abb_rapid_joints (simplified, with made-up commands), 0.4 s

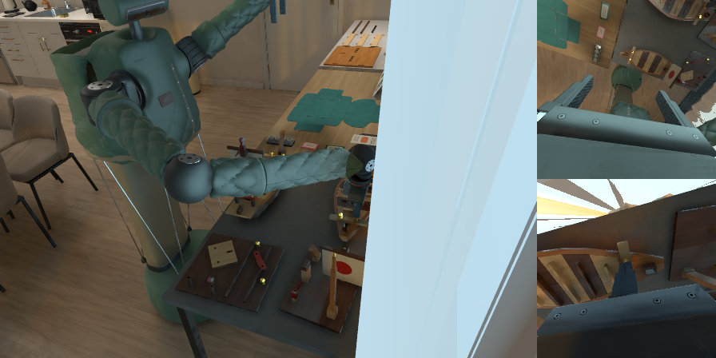R joints 88 31 -101 83 -90 78 -130, 893 -133 103, 0 0 -100, 2 -100 0, 0. L joints 130 52 -87 119 -51 106 -98, 523 198 623, 0 0 -100, 14 -99 0, 110. Torso joints 695. Camera 1043 -1044 907, -36 73 -58, 92 39 -8
T_ROB_R: MoveAbsJ [88.4,31.3,-101.2,82.7,-90.1,77.7,-129.5], v10, fine, tool0;
T_ROB_R: g_MoveTo 0.0;
T_ROB_L: MoveAbsJ [129.7,51.7,-87.4,119.4,-51.3,105.8,-98.3], v10, fine, tool0;
T_ROB_L: g_MoveTo 110.0;
Set_torso [694.5];

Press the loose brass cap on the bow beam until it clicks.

T_ROB_R: MoveAbsJ [87.6,31.1,-101.5,82.0,-90.5,77.0,-129.8], v20, fine, tool0;
T_ROB_L: MoveAbsJ [129.6,51.6,-87.5,119.2,-51.4,105.8,-98.4], v10, fine, tool0;
